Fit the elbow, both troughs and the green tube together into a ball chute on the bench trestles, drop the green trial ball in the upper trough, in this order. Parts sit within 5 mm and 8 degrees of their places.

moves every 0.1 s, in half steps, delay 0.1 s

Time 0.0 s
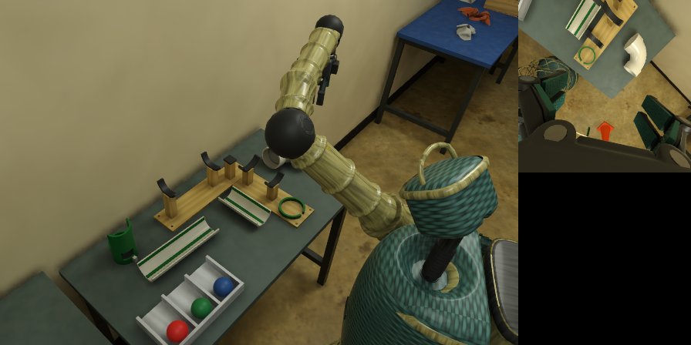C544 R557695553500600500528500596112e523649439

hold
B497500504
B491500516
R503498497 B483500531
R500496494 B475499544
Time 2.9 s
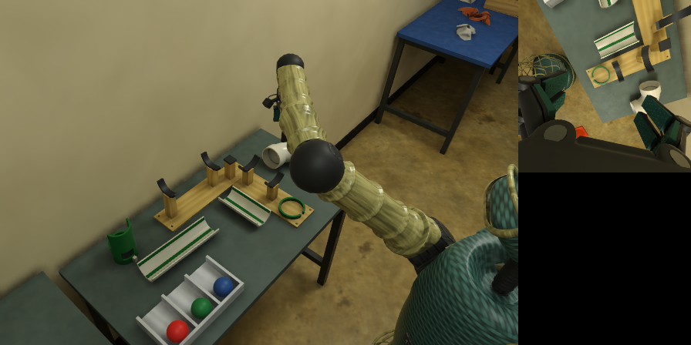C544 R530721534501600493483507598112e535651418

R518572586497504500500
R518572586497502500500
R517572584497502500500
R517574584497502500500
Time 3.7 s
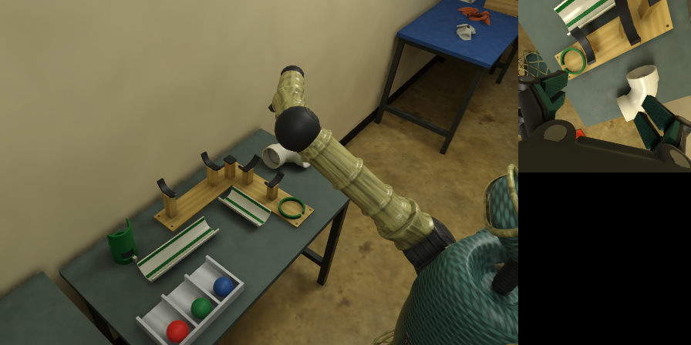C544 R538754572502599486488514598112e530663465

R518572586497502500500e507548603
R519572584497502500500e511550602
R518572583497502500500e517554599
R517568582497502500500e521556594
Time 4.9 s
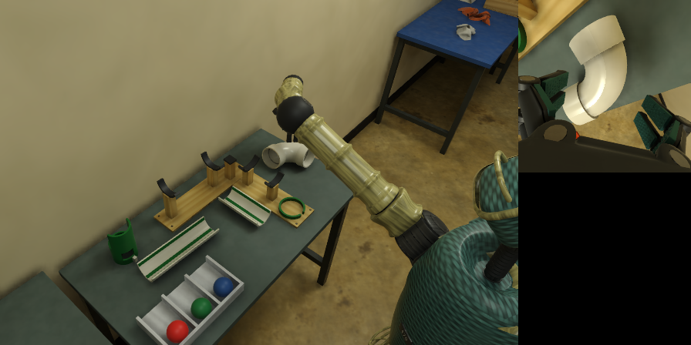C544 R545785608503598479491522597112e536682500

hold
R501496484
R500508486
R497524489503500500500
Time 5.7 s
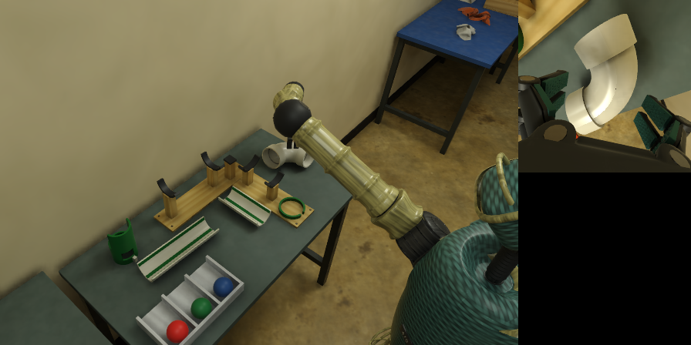C544 R545790602502598481491519598112e534683496

R501552499
R499550499
R499548499
R500542500
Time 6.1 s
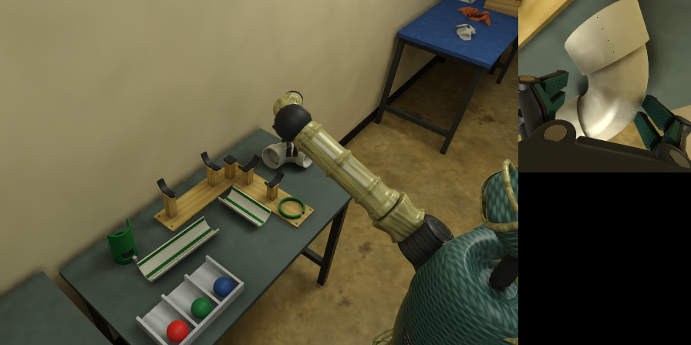C544 R545799600502598481491519598112e534688501

R501536499
R501524499
R501514499e506510514
hold
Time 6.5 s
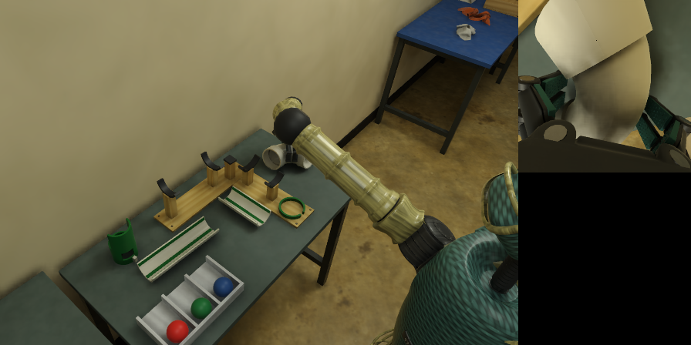C544 R545806600503598481491520598112e533693503

hold
R500498497
R500498497501500501460
R501498496501500501460
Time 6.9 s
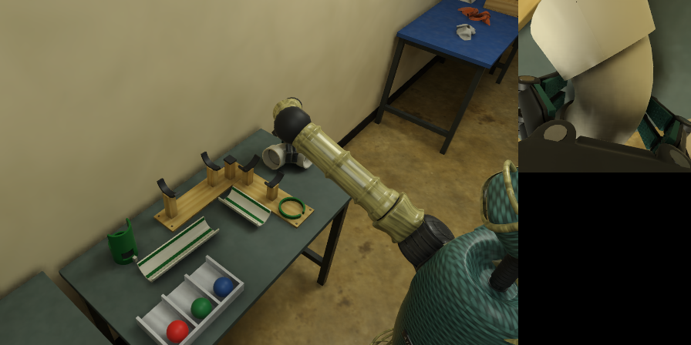C544 R545806601502598481491520598112e534692504

R501498496500500500460
R501498496501500499490
R501492496503500500490
R501482496500500500490
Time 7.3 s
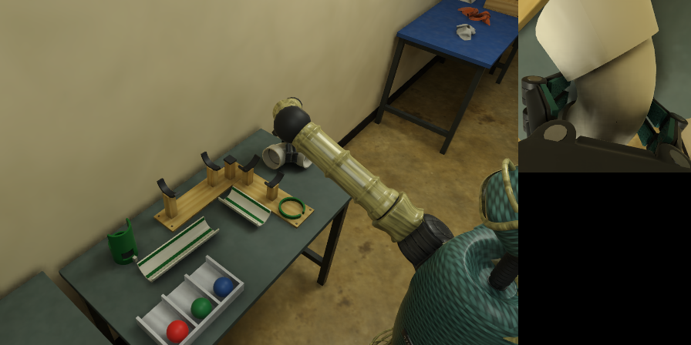C544 R545806601502598481491519598105e534692503

R500460494500500500500
R500434494
R501414493e511486505
R502410489e516488512
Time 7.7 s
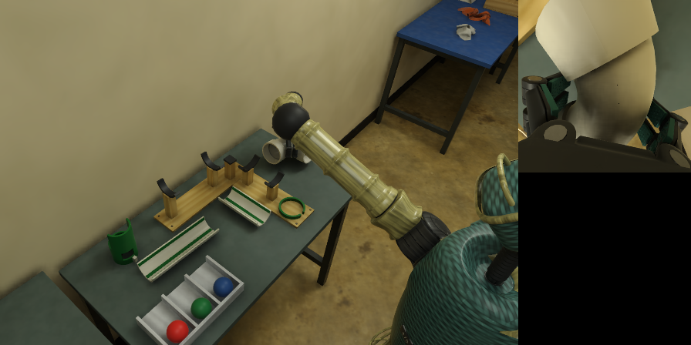C544 R545795602502598481491519598105e533684497

R502422486e515500522
R501444484
R501466487
hold
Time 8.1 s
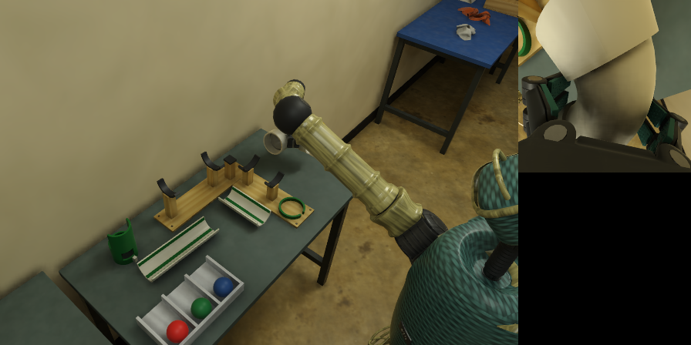C544 R545784601502598481491519598105e534678492

R500496497
hold
hold
hold
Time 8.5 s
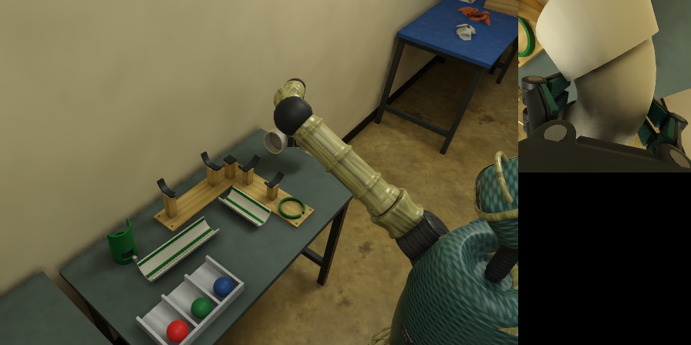C544 R545783600502598481491519598105e534678492

hold
R500504503
hold
hold
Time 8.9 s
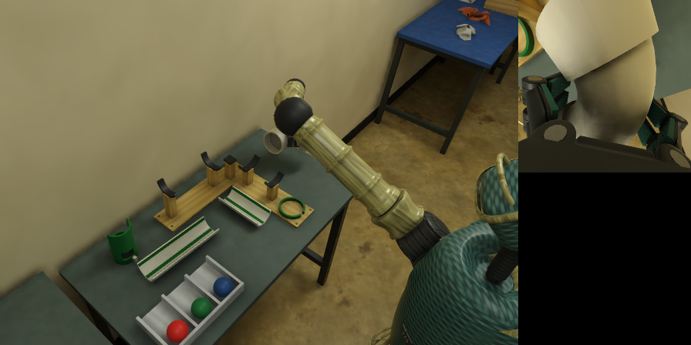C544 R545784600502598481491519598105e534679493

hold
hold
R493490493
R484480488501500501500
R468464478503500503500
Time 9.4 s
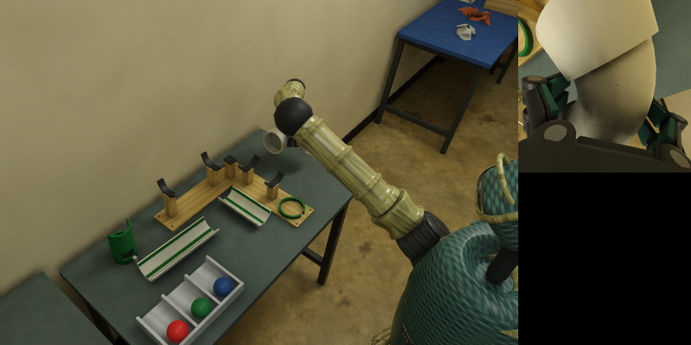C544 R545784600502598481491519598105e534679493

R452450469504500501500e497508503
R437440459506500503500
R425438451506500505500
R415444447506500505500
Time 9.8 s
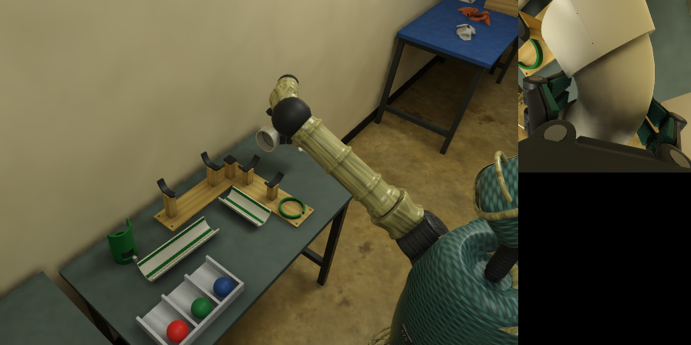C544 R533773594499599485491515598104e530672479

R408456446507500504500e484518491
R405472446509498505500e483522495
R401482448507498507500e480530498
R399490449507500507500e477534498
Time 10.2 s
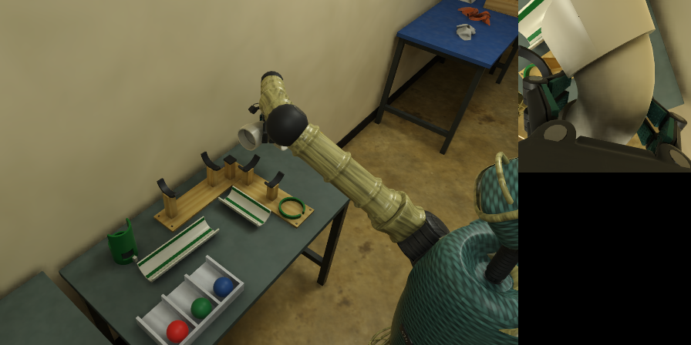C544 R515765584496599490491509599104e527670467

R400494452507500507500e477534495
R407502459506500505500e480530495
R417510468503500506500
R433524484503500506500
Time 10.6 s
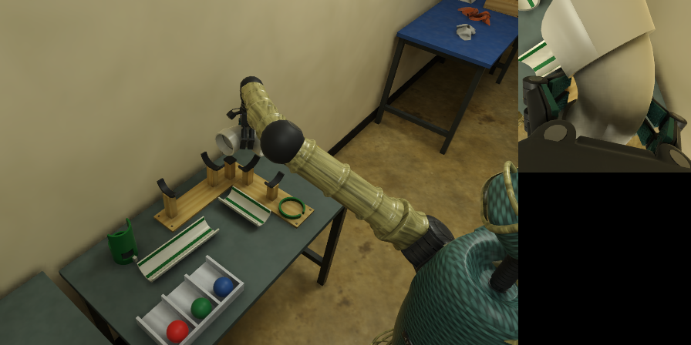C544 R494762570492600496490503600104e522673458

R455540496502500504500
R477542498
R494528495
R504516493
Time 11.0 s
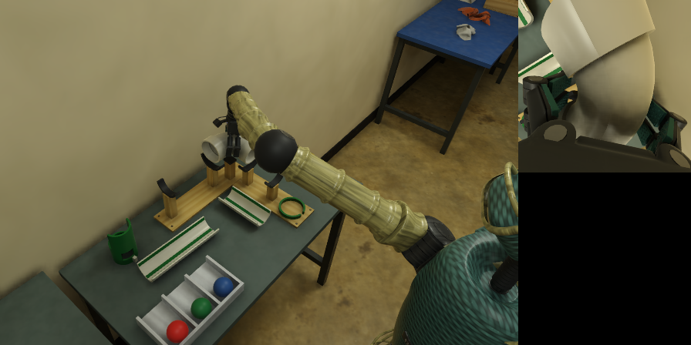C544 R482771568490599497490502600104e518679455

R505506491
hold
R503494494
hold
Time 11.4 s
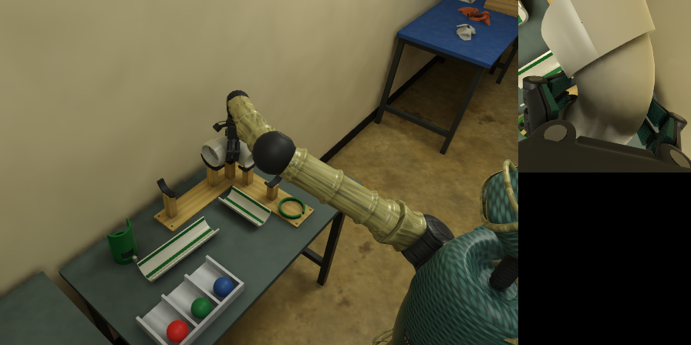C544 R482773567489599498490501600104e517679454

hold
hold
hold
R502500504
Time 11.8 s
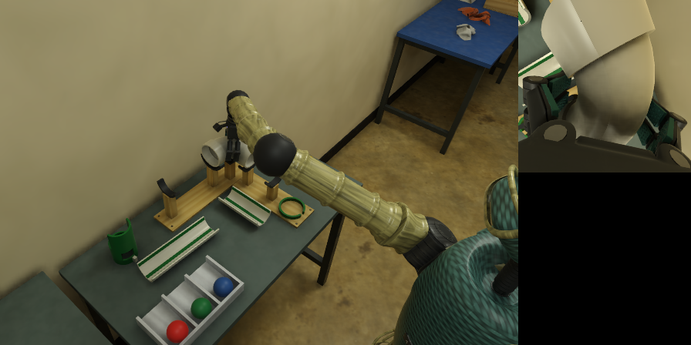C544 R482773566489599498490501600104e517680456

R501494501
R504492498
hold
R501492496
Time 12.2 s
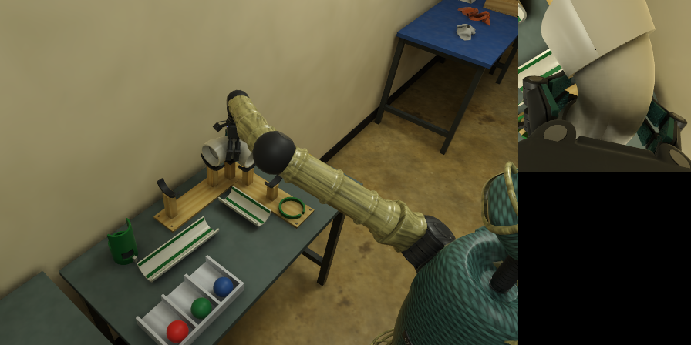C544 R482774568489599498490501600104e517680457

hold
hold
hold
R501500501497500500500
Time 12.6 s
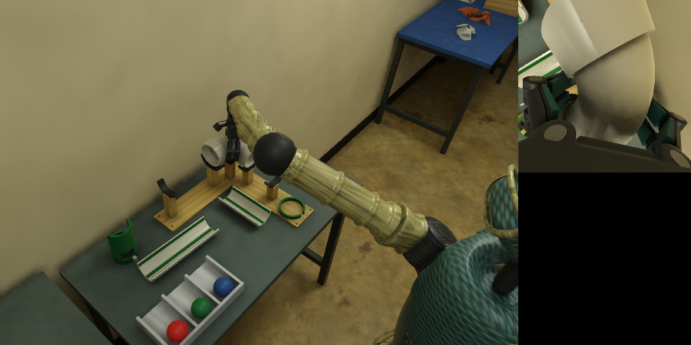C544 R482773567489599498490501600104e517681457

R503498497494500500500
R503494494493500502500
R501494496492498500500
R500496497492498500500
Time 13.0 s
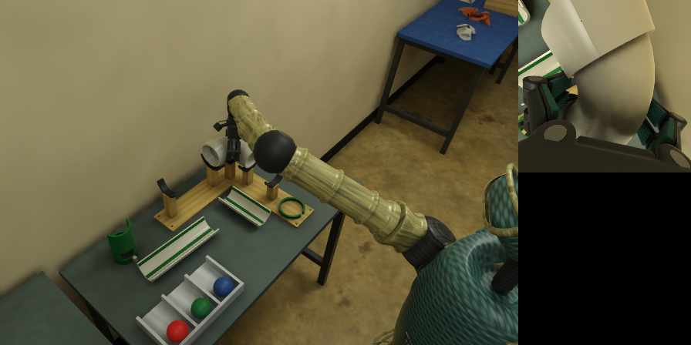C544 R483774567489599493490505599104e518681460

R500500497492500500500
R501500496493500499500
R503496497494500500500
R501496496494500500500
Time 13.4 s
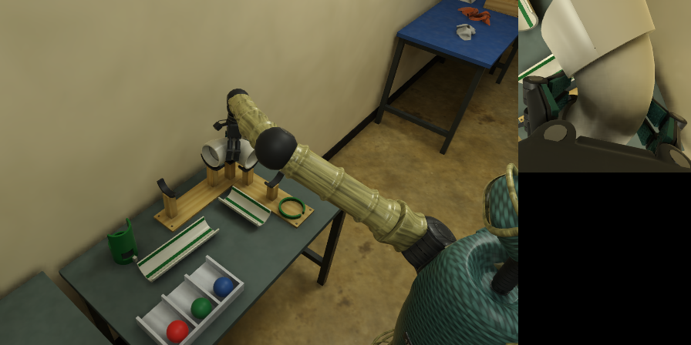C544 R482775567490599488490511599104e518681463

R501502496494498500500
R503506497
R503506500
R501504499
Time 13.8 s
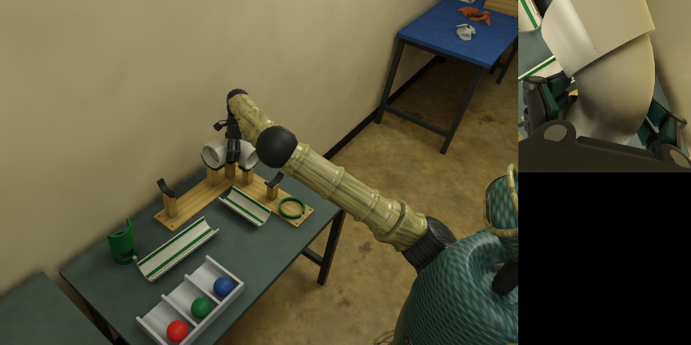C544 R482776567490598485489514598104e519682465

hold
hold
hold
R503498500501500501510
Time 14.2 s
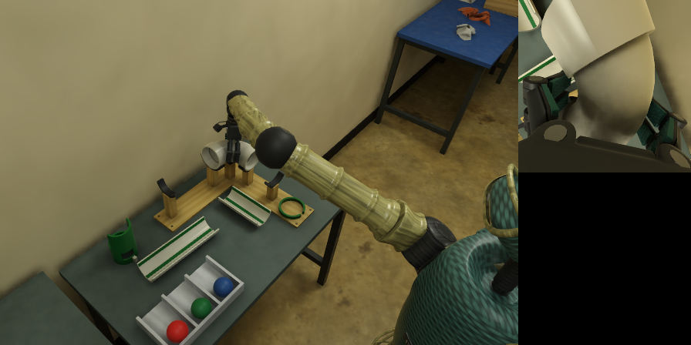C544 R482777567490598484489515598104e519683466

hold
hold
hold
hold
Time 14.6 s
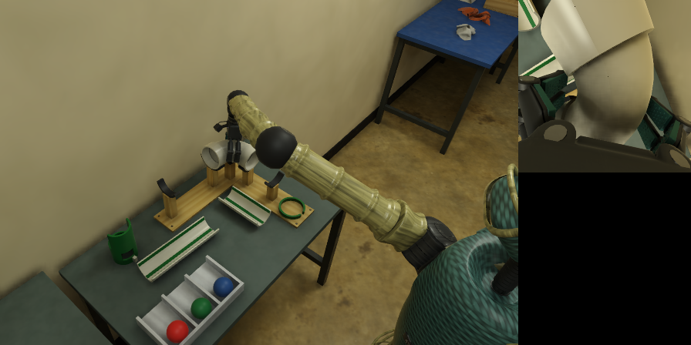C544 R483777567490598485489514598112e519682465

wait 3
R501496496
R501494493
R500492492
hold
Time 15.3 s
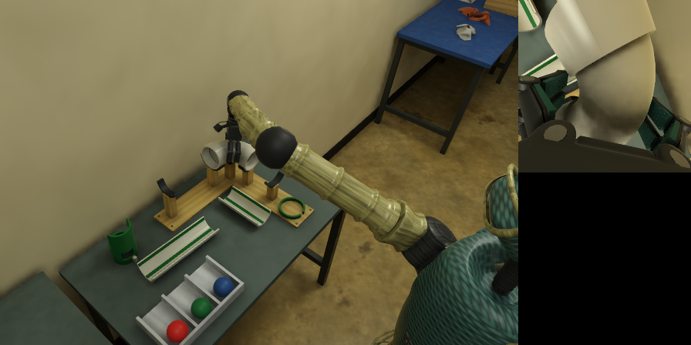C544 R483777566490598485489514598112e519682465

R500496497
Re504494504
hold
hold
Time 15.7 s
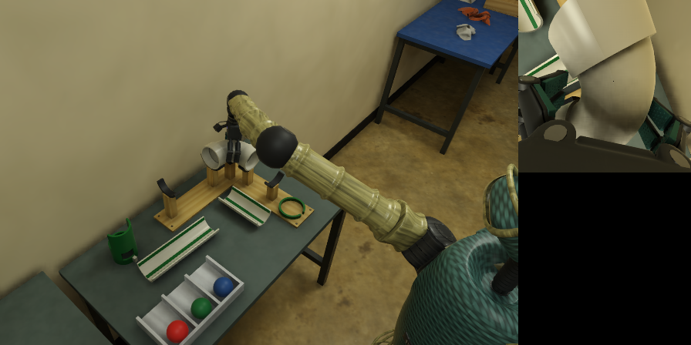C544 R482777566490598485489514598112e519681465

R500498500
R500496503
R503488506
R504476507
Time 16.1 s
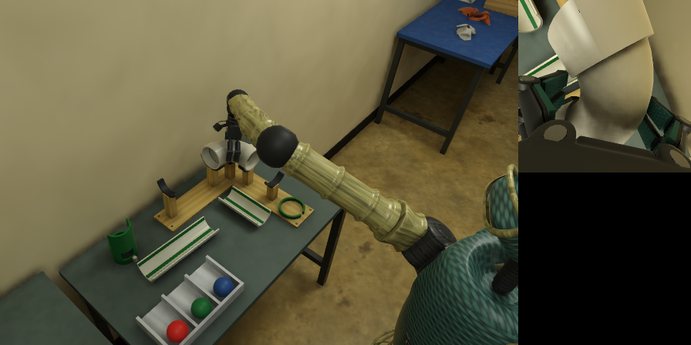C544 R482776566490598485489514598112e519681465

R504460507
R506448505
R504460504
hold
